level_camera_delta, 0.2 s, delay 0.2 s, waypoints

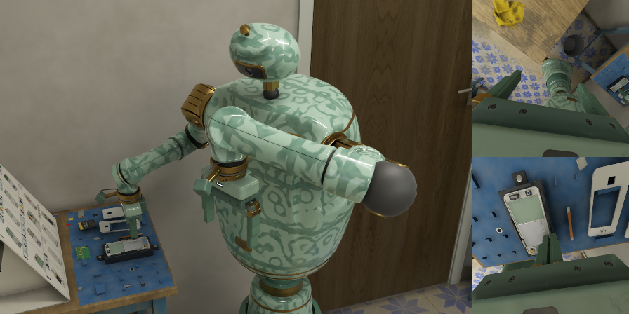R -320 1025 1503, 0 100 0, -32 0 95, 2. L -15 638 952, 0 100 0, -69 0 72, 110. Base. Camera 1074, 0 45 89, 100 1 0

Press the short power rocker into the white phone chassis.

R500507500500500500498 L500500499500500500500 B500500500
